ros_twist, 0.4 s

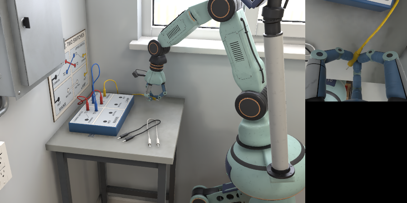R 391 -162 848, 11 -1 -99, -35 -94 -3, 8, tips 0 -15 131, 8 7 130, -8 7 129. Base. Camera 167 1156 1465, 15 -89 -43, -99 -17 1

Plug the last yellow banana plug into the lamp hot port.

twist: {linear: {x: 0.201, y: -0.003, z: 0.102}, angular: {x: -0.23, y: -0.88, z: 0.51}}
gripper: {position: 0.000}
thumb: {thumb_x: 0.000, thumb_y: 0.000, thumb_z: 0.000}
index: {index_x: 0.000, index_y: 0.000, index_z: 0.000}
middle: {middle_x: 0.000, middle_y: 0.000, middle_z: 0.000}
cmd_vel: {linear: {x: 0.000, y: 0.000}, angular: {z: 0.000}}
